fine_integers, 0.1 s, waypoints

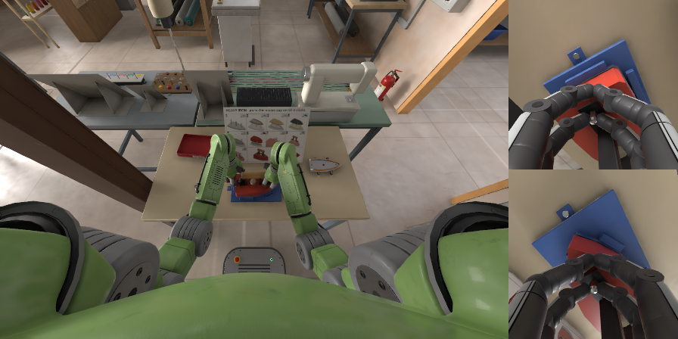R 448 -76 90, 5 10 -99, -87 50 0, 0, tips 18 -5 146, 18 7 146, -18 11 147, -18 -11 146. L 460 87 89, -6 -10 -99, 87 -50 0, 0, tips 18 5 146, 18 -6 146, -18 -10 146, -18 11 147. Base. Head 0 60. Camera 99 0 820, 50 0 -87, 0 -100 0
44828,-7637,8993,-15279,26325,873,0,1842,-489,14647,1842,684,14625,-1842,1098,14723,-1842,-1092,14635,45967,8711,8945,26673,15442,-1535,0,1842,525,14562,1842,-560,14565,-1842,-1030,14636,-1842,1092,14691,0,0,0,8,10494

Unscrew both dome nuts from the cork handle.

45362,-7838,9014,-19112,23806,1084,0,1842,-175,14531,1842,215,14440,-1842,479,14466,-1842,-547,14440,45505,8912,8948,23978,19169,-1402,66,1842,180,14378,1842,-7,14252,-1842,-77,14280,-1842,10,14256,21,2,0,11,10471
